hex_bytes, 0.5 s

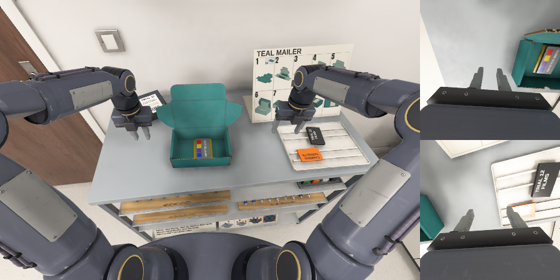R 281 532 461, 0 100 0, 100 0 -3, 75. L -239 514 417, 0 100 0, 100 0 5, 30. Base. Head 0 52. Camera 1493, 0 79 61, 100 0 0

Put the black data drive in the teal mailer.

9B4D977EA7F57EF856514800800800800800800BA1800800800800800
